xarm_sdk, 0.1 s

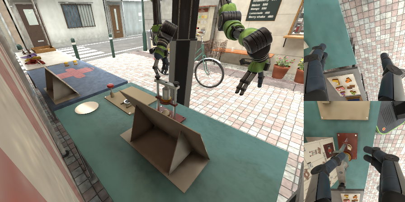R 553 -131 1063, 0 0 -100, -87 50 0, 43, tips 0 -30 145, 12 30 146, -12 30 146. L 659 322 1033, 0 0 -100, -58 82 0, 126, tips 0 75 145, 12 -74 147, -12 -74 147. Base. Camera 1359 -32 1358, -84 -17 -52, -17 98 -4
right.set_servo_cartesian([553.2, -131.5, 1063.4, -179.9, 0.0, -120.0])
right.set_gripper_position(291)
right.move_thumb(0.0, -30.5, 145.4)
right.move_index(11.5, 29.9, 146.4)
right.move_middle(-11.5, 29.7, 146.1)
left.set_servo_cartesian([658.7, 322.1, 1033.2, 180.0, -0.1, -144.8])
left.set_gripper_position(850)
left.move_thumb(0.0, 75.2, 145.4)
left.move_index(11.5, -74.1, 146.5)
left.move_middle(-11.5, -74.1, 146.5)
base.move(0.0, 0.0, 0.0)

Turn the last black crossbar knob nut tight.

right.set_servo_cartesian([577.9, -111.5, 1063.5, -179.9, 0.0, -116.7])
right.set_gripper_position(280)
right.move_thumb(0.0, -28.4, 144.7)
right.move_index(11.5, 30.0, 146.3)
right.move_middle(-11.5, 29.8, 146.1)
left.set_servo_cartesian([659.8, 324.0, 1032.0, 180.0, -0.2, -144.8])
base.move(-0.1, 0.3, 0.1)
